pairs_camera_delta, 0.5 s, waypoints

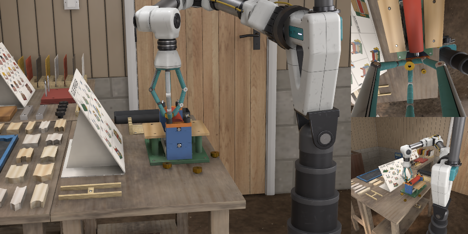R -20 -9 1837, 3 97 23, 86 10 -50, 21, tips 0 -16 198, 16 5 198, -14 11 199. Base. Camera 588, -2 -97 -24

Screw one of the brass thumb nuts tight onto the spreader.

position x=+0 y=-1 z=-1 rotation rx=+0.4 ry=+17.5 rz=+4.2 grip=-15 thumb thumb_x=+0 thumb_y=+18 thumb_z=-7 index index_x=-31 index_y=-1 index_z=-11 middle middle_x=+19 middle_y=-26 middle_z=-12 | base forward=+0 left=+0 turn_left=+0.0
